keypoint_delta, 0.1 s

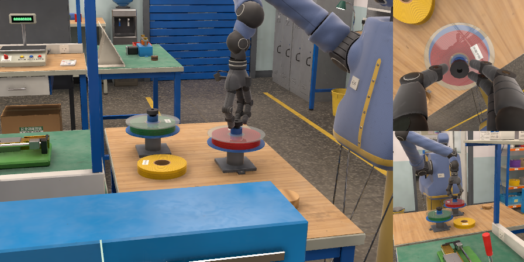R 142 507 1753, 1 100 0, 54 -1 84, 46, tips 0 -35 177, 15 34 178, -15 34 178. Camera 676, 0 30 95, 100 -1 0

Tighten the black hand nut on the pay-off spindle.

R502500500523500484473501512t500500500i500500499m500500500
